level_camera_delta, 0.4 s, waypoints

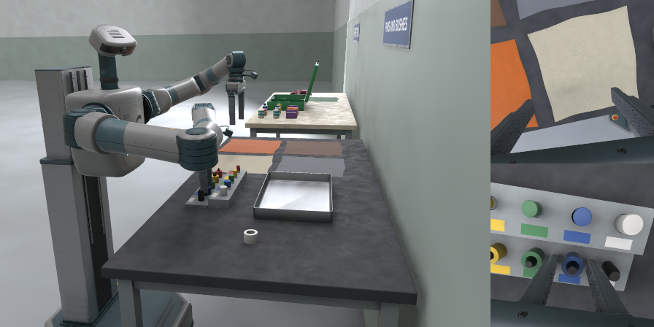R -143 497 1439, 0 100 0, -17 0 -99, 49. L -41 344 1913, 0 100 0, -26 0 -96, 128. Base. Camera 534, 0 28 96, 100 1 0

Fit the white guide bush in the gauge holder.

R513439469 L500500500500500500500 B500500500
